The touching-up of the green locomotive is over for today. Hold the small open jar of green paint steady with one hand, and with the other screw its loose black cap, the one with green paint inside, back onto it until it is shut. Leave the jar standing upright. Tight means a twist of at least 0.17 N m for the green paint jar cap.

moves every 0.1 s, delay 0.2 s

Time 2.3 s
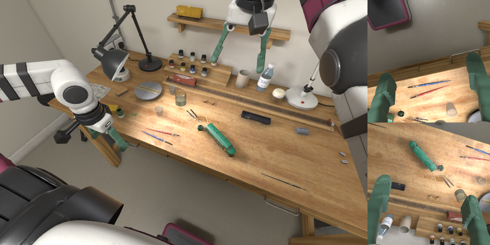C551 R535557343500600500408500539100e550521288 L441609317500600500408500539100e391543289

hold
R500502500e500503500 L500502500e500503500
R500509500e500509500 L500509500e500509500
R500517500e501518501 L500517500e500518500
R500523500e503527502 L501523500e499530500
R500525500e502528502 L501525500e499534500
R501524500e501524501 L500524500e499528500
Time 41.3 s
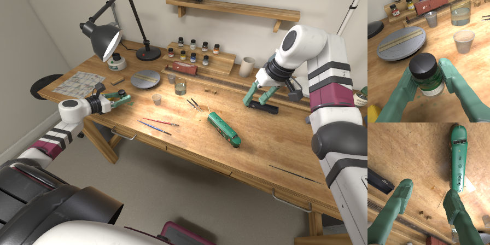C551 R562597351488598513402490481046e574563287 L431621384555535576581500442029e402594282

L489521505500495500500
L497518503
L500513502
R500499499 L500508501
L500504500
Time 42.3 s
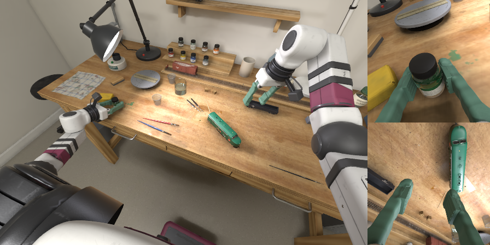C551 R562597351488598513402490481046e574563287 L423633386546536581587500451029e408599284

hold
hold
hold
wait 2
L499500498
L498498496
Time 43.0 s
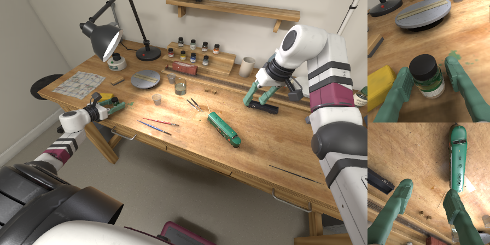C551 R562597351488598513402490481046e574563287 L423633386546536581587500451047e408599284

L496494492
L493489487
L490483483
L488477479
L489475479
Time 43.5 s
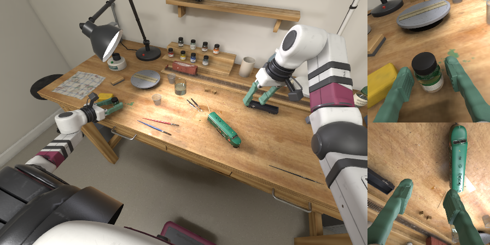C551 R562597351488598513402490481046e574563287 L421630383546536581587500451047e403597280

L491477483
L494482488
L497488492
L498494496
L499498499
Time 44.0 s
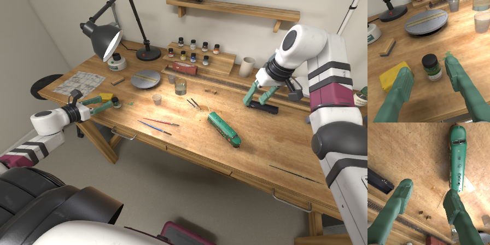C551 R562597351488598513402490481046e574563288 L415618373546536581587500451047e390583269

hold
hold
hold
hold
hold
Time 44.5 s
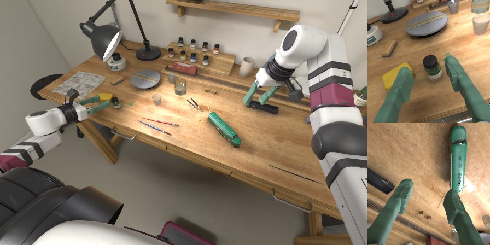C551 R562597351488598513402490482046e574563287 L415617372546536581587500451047e390582268

hold
hold
hold
hold
hold
